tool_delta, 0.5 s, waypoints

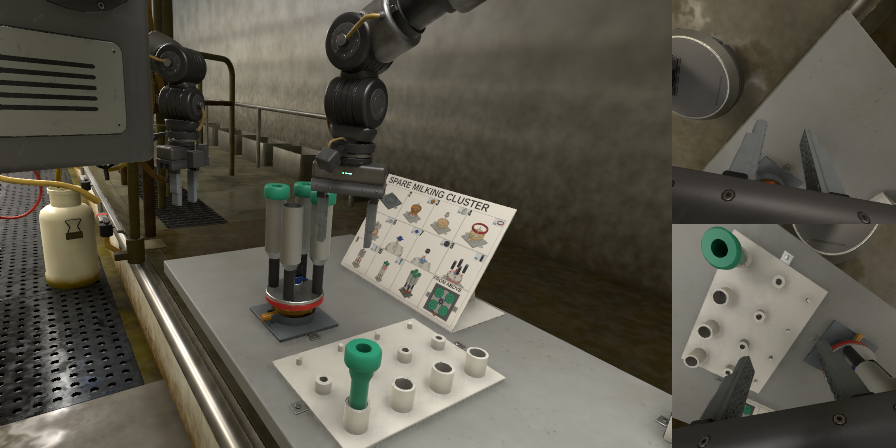R 30 213 650, 0 100 1, -98 0 20, 64. L -327 246 944, 0 100 0, 45 0 89, 35. Base. Camera 460, 2 29 96, 100 -7 0

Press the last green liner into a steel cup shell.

R619444575500500500500 L500500500500500500500 B500500500
